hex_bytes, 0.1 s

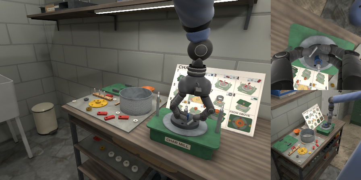R 213 308 510, 1 100 1, -96 1 27, 20, tips 0 -22 159, 15 21 160, -15 21 160. Base. Camera 433, 0 35 94, 100 -1 0

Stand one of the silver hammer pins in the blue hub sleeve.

7FC7FF80F800800800DDD800800800800800800800800800800800800
